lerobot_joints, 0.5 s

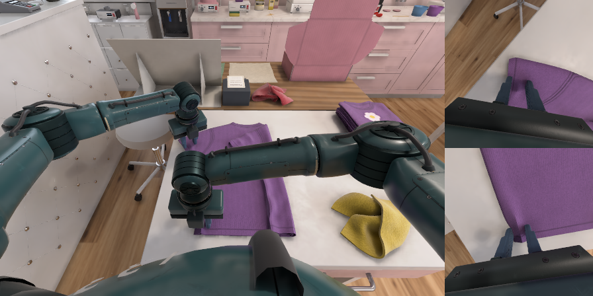R joints 79 -5 -102 97 78 -80 93, 298 109 814, 0 0 -100, 19 -98 0, 25. L joints 71 34 -82 77 64 -82 85, 568 228 816, 15 13 -98, 65 -76 0, 29. Torso joints 364. Base. Head 11 46. Camera 107 16 1293, 68 14 -72, 20 -98 0
{"right_j1.pos": 79.1, "right_j2.pos": -5.2, "right_j3.pos": -102.3, "right_j4.pos": 96.6, "right_j5.pos": 77.5, "right_j6.pos": -80.3, "right_j7.pos": 93.0, "right_grip.pos": 23, "left_j1.pos": 71.5, "left_j2.pos": 34.4, "left_j3.pos": -82.4, "left_j4.pos": 77.0, "left_j5.pos": 64.2, "left_j6.pos": -82.4, "left_j7.pos": 84.5, "left_grip.pos": 26, "t1.pos": 364.1, "forward.pos": 0.0, "left.pos": 0.0, "turn_left.pos": 0.0, "pan.pos": 11.5, "tilt.pos": 45.8}

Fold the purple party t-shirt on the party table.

{"right_j1.pos": 78.9, "right_j2.pos": -3.8, "right_j3.pos": -102.7, "right_j4.pos": 97.8, "right_j5.pos": 77.0, "right_j6.pos": -79.9, "right_j7.pos": 93.0, "right_grip.pos": 12, "left_j1.pos": 71.4, "left_j2.pos": 32.8, "left_j3.pos": -82.5, "left_j4.pos": 75.2, "left_j5.pos": 63.9, "left_j6.pos": -82.0, "left_j7.pos": 84.3, "left_grip.pos": 12, "t1.pos": 363.5, "forward.pos": 0.0, "left.pos": -0.2, "turn_left.pos": 0.0, "pan.pos": 11.4, "tilt.pos": 45.8}
